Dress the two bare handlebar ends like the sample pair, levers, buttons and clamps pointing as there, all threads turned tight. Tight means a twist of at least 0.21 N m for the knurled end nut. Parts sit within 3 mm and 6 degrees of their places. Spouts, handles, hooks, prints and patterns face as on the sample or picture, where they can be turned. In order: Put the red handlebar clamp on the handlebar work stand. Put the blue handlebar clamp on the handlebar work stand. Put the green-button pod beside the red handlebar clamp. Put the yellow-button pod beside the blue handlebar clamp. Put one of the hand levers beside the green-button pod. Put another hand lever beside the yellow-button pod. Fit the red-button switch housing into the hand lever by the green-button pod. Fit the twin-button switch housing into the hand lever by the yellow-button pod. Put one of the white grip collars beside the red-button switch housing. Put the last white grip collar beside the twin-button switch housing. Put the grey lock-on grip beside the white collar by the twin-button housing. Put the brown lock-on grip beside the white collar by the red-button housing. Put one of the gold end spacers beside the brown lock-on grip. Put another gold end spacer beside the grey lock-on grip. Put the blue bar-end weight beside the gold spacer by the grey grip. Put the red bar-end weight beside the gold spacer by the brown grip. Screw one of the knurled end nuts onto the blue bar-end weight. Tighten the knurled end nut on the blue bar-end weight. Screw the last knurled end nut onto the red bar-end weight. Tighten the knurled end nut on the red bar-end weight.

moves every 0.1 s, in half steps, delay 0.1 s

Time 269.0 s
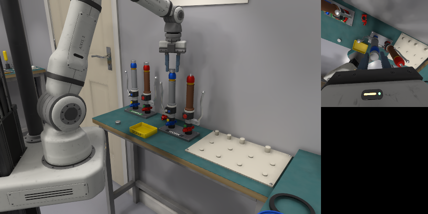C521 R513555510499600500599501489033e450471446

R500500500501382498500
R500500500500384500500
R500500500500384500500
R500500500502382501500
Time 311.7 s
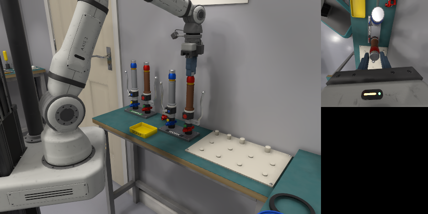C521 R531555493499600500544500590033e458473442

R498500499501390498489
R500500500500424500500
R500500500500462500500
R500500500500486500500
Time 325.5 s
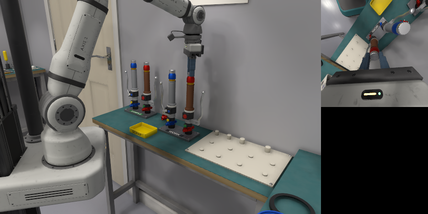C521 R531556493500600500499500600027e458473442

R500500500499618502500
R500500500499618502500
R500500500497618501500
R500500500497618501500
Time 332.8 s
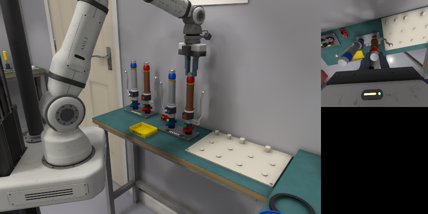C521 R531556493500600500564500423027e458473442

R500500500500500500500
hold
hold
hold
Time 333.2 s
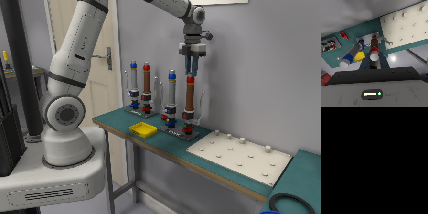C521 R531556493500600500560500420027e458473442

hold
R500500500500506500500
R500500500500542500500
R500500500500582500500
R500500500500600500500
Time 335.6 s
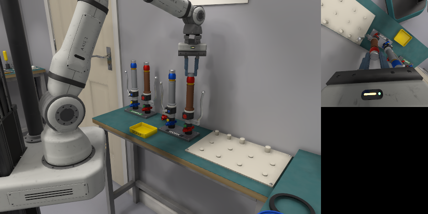C521 R531556493500600500400500507029e458473442

hold
hold
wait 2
R500488500
R498472499
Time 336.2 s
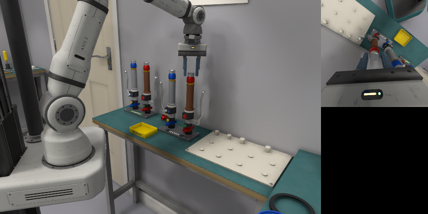C521 R531556493500600500400500507038e458473442

R493452492
R486436483
R479428475
R474432472
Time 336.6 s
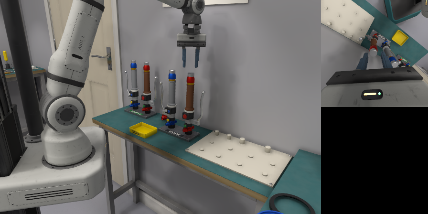C521 R529545491500600500400500507038e455471440

R480450478
R487470486
R494488494
hold
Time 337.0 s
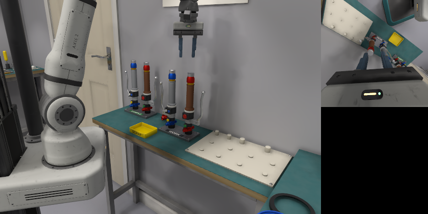C521 R526535487500600500400500507038e449468435

hold
hold
hold
hold
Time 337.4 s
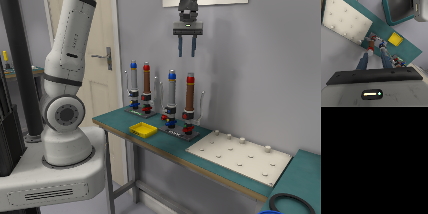C521 R525535487500600500400500507038e449468435

hold
hold
hold
hold
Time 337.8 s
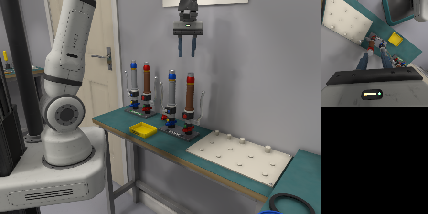C521 R525535487500600500400500507038e449468435

done
